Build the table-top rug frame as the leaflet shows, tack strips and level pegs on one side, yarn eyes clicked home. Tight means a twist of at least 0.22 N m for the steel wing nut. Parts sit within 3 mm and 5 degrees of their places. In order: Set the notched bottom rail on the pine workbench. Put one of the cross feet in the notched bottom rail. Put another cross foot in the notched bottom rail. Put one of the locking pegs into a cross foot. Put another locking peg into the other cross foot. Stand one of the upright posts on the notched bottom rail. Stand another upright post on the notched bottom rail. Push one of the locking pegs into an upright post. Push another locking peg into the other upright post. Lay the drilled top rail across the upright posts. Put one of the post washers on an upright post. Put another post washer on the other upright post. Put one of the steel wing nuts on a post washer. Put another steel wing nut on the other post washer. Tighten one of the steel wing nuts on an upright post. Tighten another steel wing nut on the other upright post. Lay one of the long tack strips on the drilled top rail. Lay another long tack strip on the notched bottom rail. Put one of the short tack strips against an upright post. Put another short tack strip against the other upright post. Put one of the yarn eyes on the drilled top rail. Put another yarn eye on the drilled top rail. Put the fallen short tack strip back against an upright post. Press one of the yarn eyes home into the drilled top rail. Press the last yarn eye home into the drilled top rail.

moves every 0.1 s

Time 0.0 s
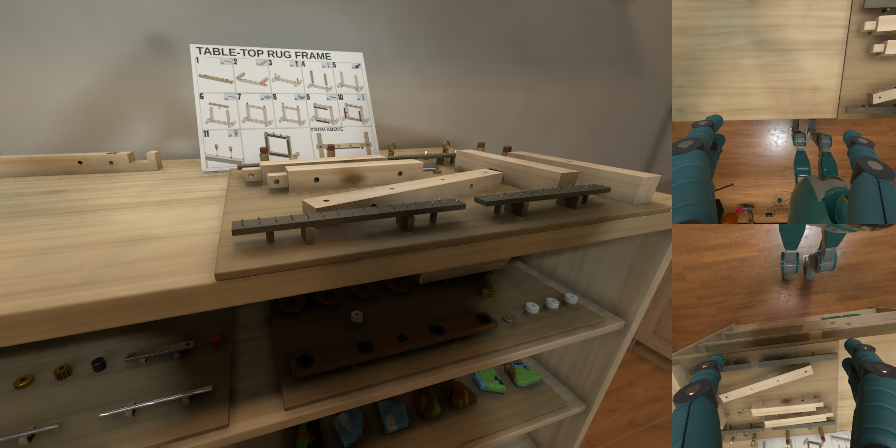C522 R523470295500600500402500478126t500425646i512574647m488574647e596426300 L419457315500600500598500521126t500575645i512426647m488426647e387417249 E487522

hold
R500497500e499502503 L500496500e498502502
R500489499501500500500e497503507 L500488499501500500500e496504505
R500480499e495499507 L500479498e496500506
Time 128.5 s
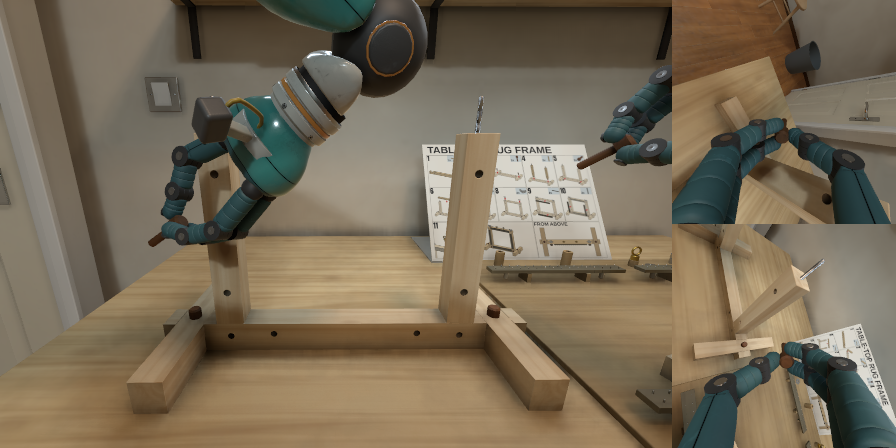C515 R571498323454556569520431569004t500488645i512509647m488511646e623517236 L464518321420558514452424543005t500512645i512491646m488490646e452441286 E500515

L506522498489525522500e537518499
L505523497488525522500
R499500500500501501500 L505521498488525522500
R495507499498508504500 L505523497488525522500
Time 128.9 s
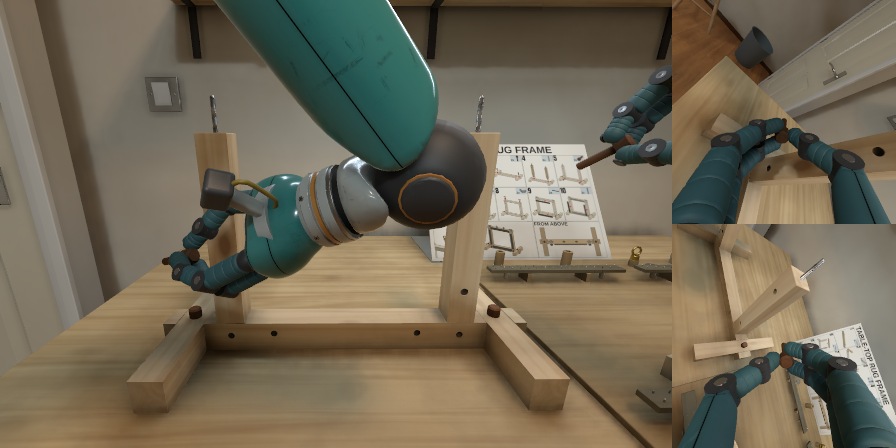C515 R570498323455555570522431569004t500488645i512509647m488511646e623518236 L466527320414534538500425567005t500512645i512491646m488490646e467449285 E500515

R491514498497517507500 L505522497489524522500
R486521498496525510500 L504521497489524522500
R482527498495531512500 L504522497488525523500e524519492
R479530498496533514500 L504522497488525522500e523518491
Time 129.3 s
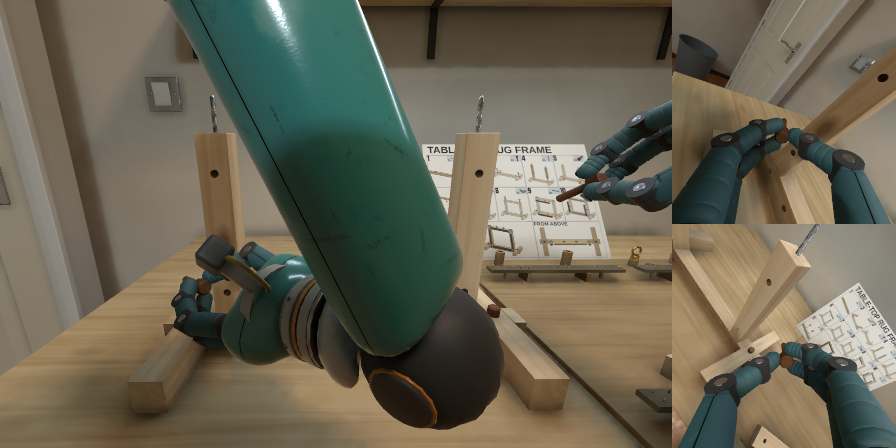C515 R565507322472555578553440561004t500488645i512509647m488511646e616526235 L468535320423517561543442570005t500512645i512491646m488490646e477459283 E500515

R478531499499534514500 L503521498489525522500
R477534498502533513500e454535498 L503520498489524521500e512519495
R476536497506532513500e451536489 L503520498489523521500e510518495
R475539496510529513500e448536474 L502519498489522520500e507517497
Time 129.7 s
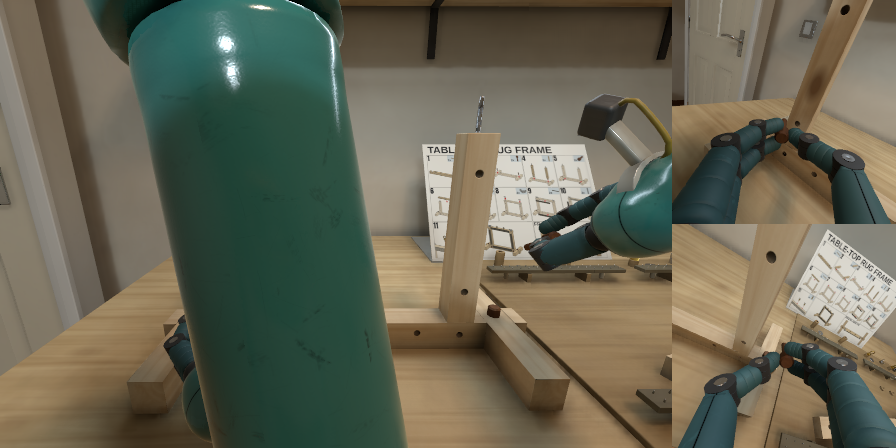C515 R554524322505550587588457520004t500488645i512509647m488511646e597541234 L471545319450507586584478550005t500512645i512491646m488490646e484467280 E500515

R473542495514526513500e448533462 L502519497489522520500e491518505
R471544495519521514500e455526451 L501519500490520519500e472522514
R470549495524515515500e463519444 L499523503491519517500e461526518
R472549497525509514500e474511452 L499521505494514512500e464523514
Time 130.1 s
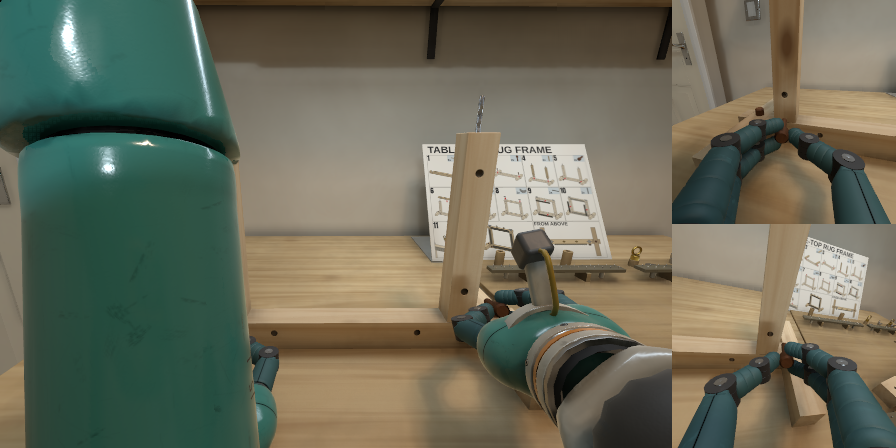C515 R542544320522527594596478483004t500488645i512509647m488511646e577553214 L471554320475510596597508525005t500512645i512491646m488490646e474476284 E500515

R477545500522503512500e485504470 L498516505497507505500e477517507
R487535503515499508500e494501486 L499509505e489509502
R497523505507498504500 L500504503
R502511505 L500501501500500500500
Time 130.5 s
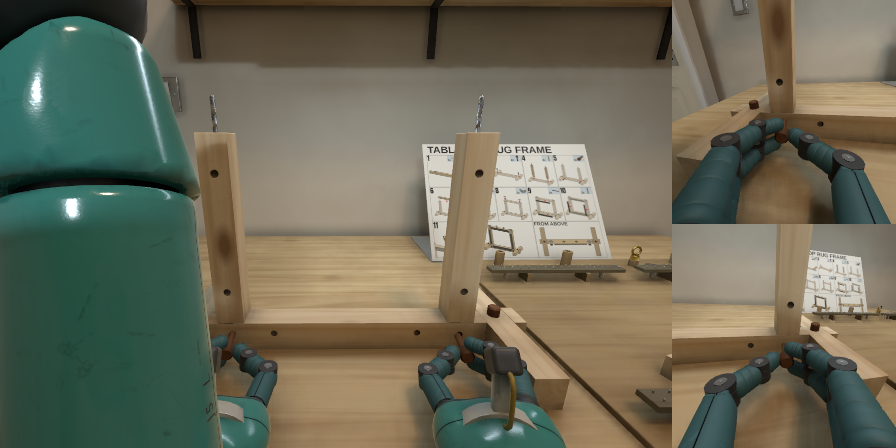C515 R537556321521512597598491480004t500488645i512509647m488511646e572554206 L471557321478510597597511521005t500512645i512491646m488490646e468481286 E500515

R502503503500500500500
hold
hold
R501500500
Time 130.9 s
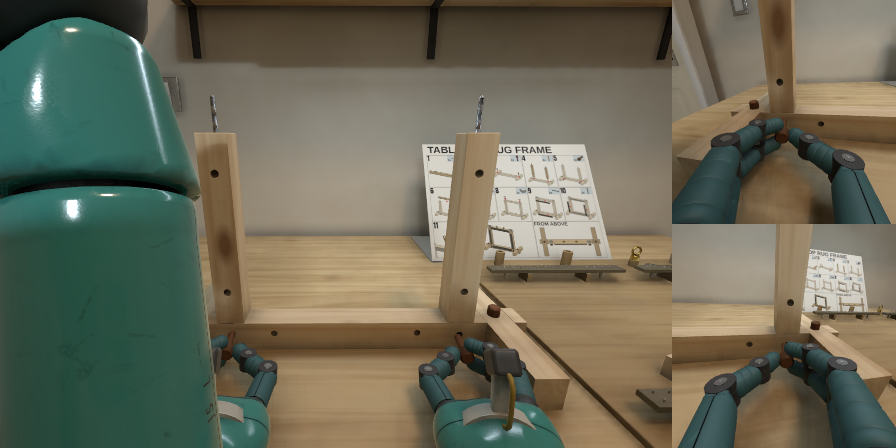C515 R538557322521512597598491480004t500488645i512509647m488511646e573554207 L471557321478510597597511521005t500512645i512491646m488490646e468481286 E500515

R502501502501501500500 L499502500
R504504506503501499500 L498505501502499500500
R504504507503501499500 L498506502e495511500
R503503505 L498504503e494507501
